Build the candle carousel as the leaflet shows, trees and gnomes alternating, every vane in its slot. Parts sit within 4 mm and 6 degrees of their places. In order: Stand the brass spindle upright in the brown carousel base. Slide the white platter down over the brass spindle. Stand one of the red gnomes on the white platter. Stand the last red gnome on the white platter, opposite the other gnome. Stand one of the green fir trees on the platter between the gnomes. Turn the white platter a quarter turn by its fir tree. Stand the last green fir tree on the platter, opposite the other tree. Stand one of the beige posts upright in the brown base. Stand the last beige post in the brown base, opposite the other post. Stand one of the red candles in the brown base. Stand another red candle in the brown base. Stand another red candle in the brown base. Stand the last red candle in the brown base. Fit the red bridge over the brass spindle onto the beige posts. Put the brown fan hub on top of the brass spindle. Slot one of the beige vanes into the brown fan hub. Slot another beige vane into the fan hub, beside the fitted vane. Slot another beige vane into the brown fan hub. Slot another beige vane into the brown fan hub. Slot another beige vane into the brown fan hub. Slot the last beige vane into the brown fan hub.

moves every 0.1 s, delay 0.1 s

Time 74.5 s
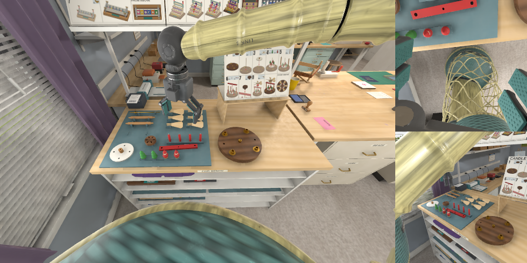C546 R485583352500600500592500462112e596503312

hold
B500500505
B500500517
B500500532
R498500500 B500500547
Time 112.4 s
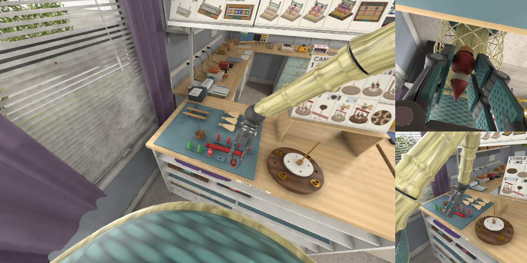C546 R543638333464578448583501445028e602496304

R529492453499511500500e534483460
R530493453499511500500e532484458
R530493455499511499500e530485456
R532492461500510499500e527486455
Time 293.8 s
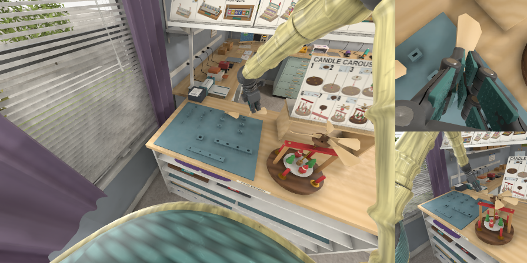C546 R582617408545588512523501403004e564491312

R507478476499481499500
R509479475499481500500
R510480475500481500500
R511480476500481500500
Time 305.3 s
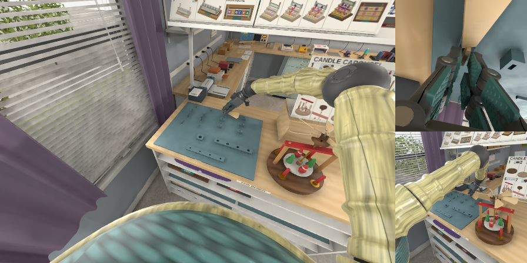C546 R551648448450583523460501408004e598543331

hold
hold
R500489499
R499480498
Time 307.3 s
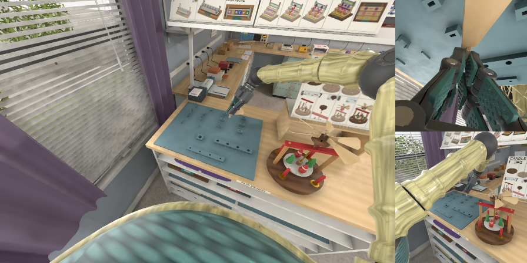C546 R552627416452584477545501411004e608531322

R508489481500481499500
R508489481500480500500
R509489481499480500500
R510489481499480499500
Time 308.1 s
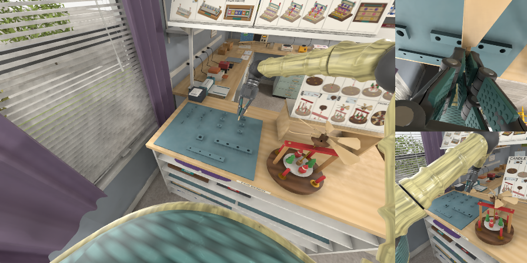C546 R560618400473585455587501450004e609525319

R512489484499481499500
R512488484499480500500
R513489484500480500500e504491493
R514489484500481499500e505491492
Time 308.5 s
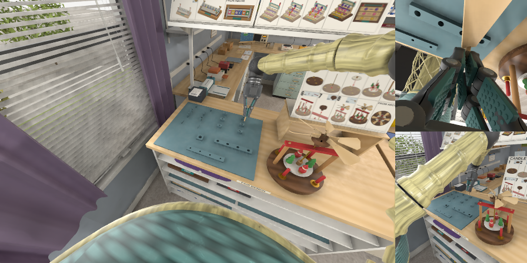C546 R566613393487585450597501477004e609520316

R514489485500481499500
R513488485500481500500
R513488485500481500500
R514488486500481500500
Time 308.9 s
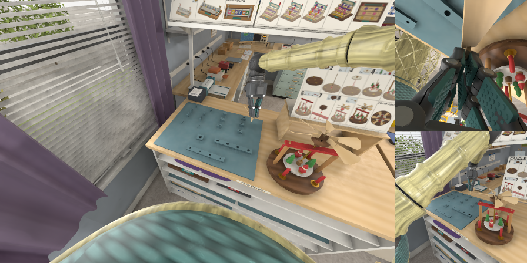C546 R572608386502586449600501505004e612515312

R514489486500481500500e507489489
R513489486500481499500e508489488
R513489485500481499500
R513489485500481500500
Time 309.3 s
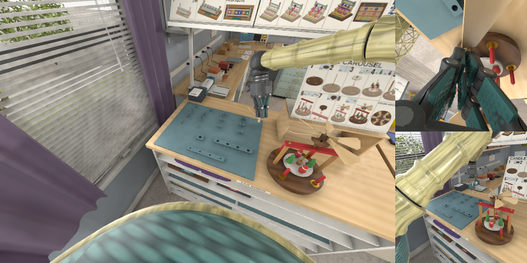C546 R577604379517586452594500533004e615510307

R514488486500481500500
R514488486500481500500e511489483
R513489485500481500500e512490482
R513489485500481500500e512489481
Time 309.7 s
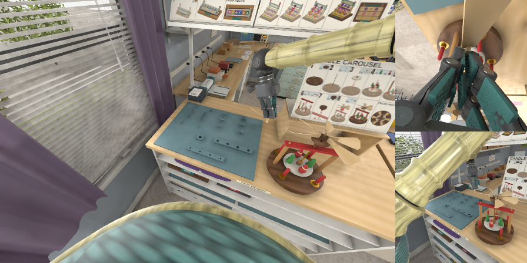C546 R584599373530586459581500559004e619504300

R513488486500482500500e512489480
R513488486500482500500e513490479
R513489486500481500500e514491478
R514489486500481500500e515491477
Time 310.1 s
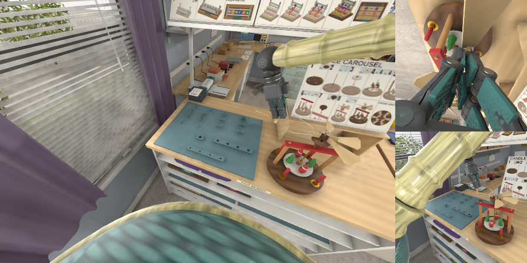C546 R589594367540586470561500579004e624499291

R513489485500481500500e516492476
R512488486500482500500e516493475
R513489486500482500500e517494474
R513489486500481500500e518495472
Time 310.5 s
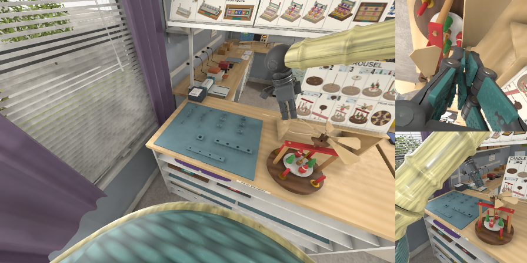C546 R595589361547587482536499593004e631496281

R513489485500481500500e519497471
R513489485500482500500e519499469
R513490485499482500500e520501469
R513490485499481500500
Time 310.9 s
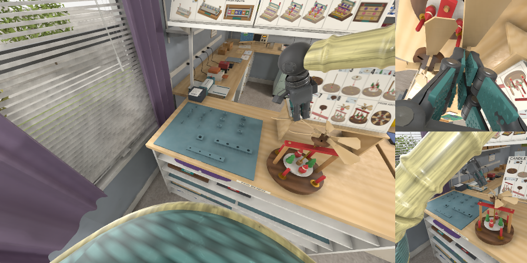C546 R601584354550586497508499600004e639495268

R513491485500481501500
R513491485500481501500
R513492485500482500500e523510464
R514492485500482500500e523513463
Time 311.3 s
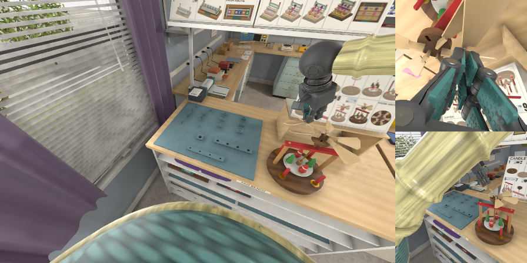C546 R607580348549587511479499598004e648496253

R514494484500481500500e523515462
R513495484500481500500e523517461
R513498483500481500500e522520461
R513502484499481500500e522524461
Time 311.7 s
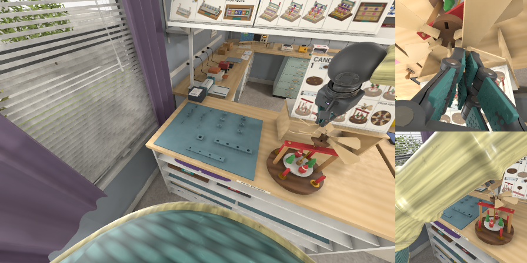C546 R613578341544587525453499588004e658503236

R511508486499482500500e522527465
R509514489500483500500
R505517492500489500500
R502516495500495500500
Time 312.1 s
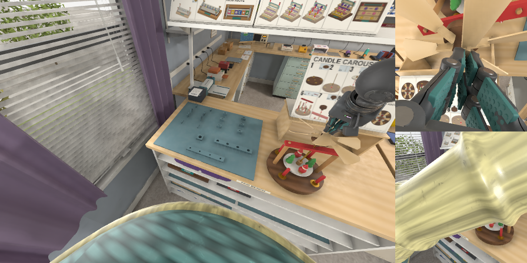C546 R617582335536586535431499573004e667514221

R500510498
hold
hold
hold
hold
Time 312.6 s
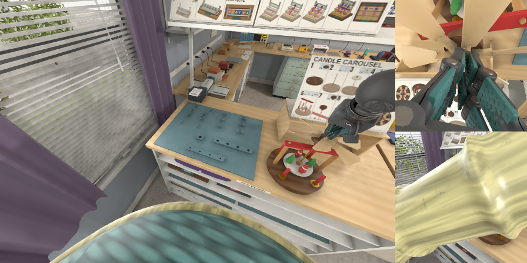C546 R618586334535587536430500571004e669517219

R499501501499501501500
R499502502498501501500
R500503502498501501500
R500504501498501500500
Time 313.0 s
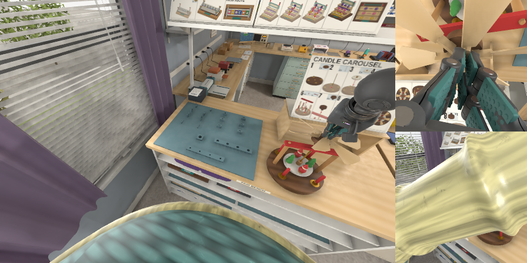C546 R618586335535588534430500572004e669517220

R499505500499501500500
R499505500
R499505500
R500505500
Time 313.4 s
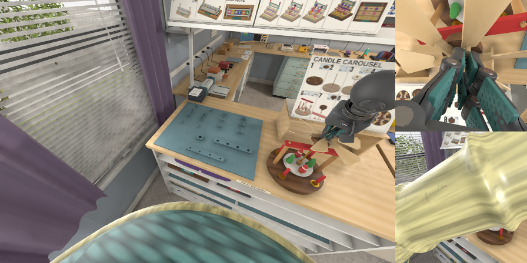C546 R618589335535588532431501573004e668516222

R500505500500499500500
R499505499501498500500
R499504498502497499500
R499503498503496499500
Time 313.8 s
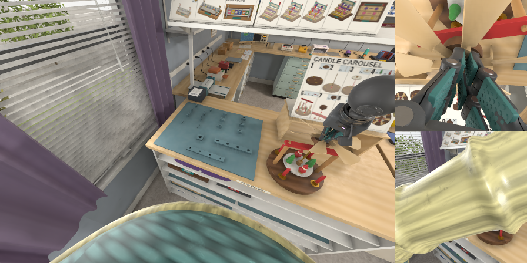C546 R618591334534588533430500571004e669517221

R499503499502498499500
R499503499501501500500
R499502501500502500500
R499500501500502500500
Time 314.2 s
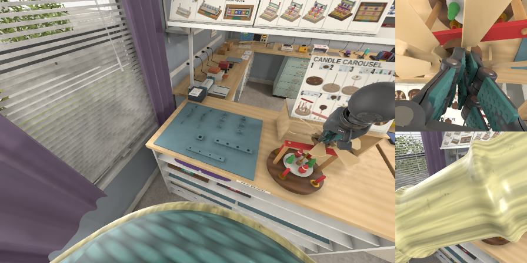C546 R618592334535587536429499570004e670519220

hold
R500499500
hold
hold
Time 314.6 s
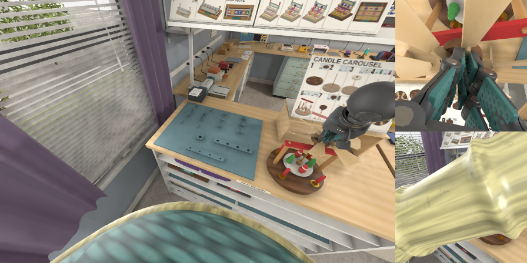C546 R618592334535587536430499571004e669518221

hold
hold
R500500500500498500500
hold
hold
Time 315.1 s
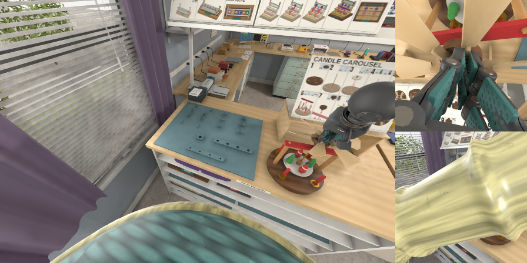C546 R618592334535587536429499570004e670519220

R499499500500499500500
Re502504500
R499500500500501500500
R500500500500503500500
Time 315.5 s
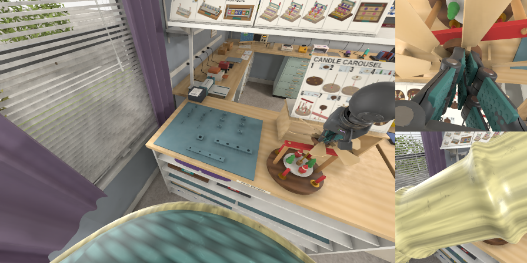C546 R618592334534587537428499569004e670520220

hold
hold
R499500500
hold
R499500500500500500510
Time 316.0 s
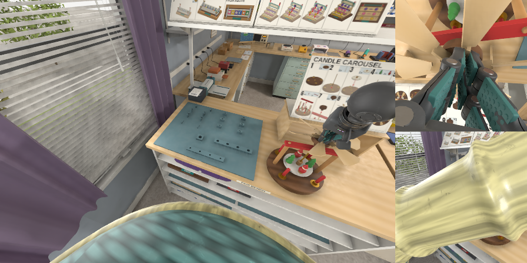C546 R618592334535587536430499571004e670519221

hold
hold
hold
R500498500
